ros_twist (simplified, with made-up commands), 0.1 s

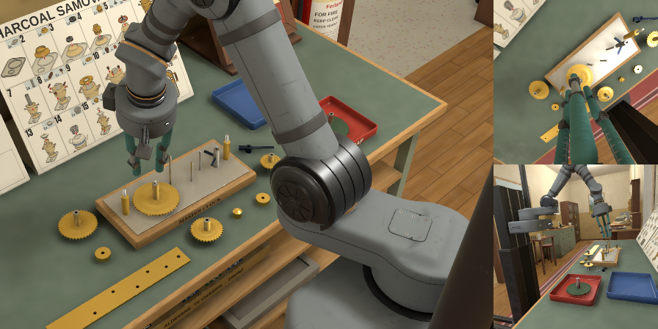R 600 45 135, 21 -12 -97, 1 -99 13, 33. Base. Camera -181 618 1017, 50 -54 -67, -70 -71 5

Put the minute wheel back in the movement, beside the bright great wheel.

twist: {linear: {x: 0.084, y: 0.184, z: -0.030}, angular: {x: 0.11, y: 0.22, z: 0.10}}
gripper: {position: 0.029}
cmd_vel: {linear: {x: 0.000, y: 0.000}, angular: {z: 0.00}}
